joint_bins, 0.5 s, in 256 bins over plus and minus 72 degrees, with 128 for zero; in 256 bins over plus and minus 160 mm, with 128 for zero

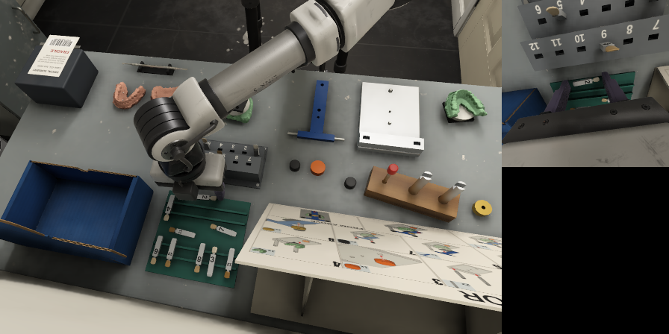R joints -14 98 103 78 80 79 125, 792 -250 24, 1 -1 -100, 13 99 -1, 60. Torso joints 647. Base. Camera 1018 -112 609, -42 -7 -90, 2 100 -9

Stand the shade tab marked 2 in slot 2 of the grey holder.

128 129 127 128 127 129 127 46 128 128 128 128
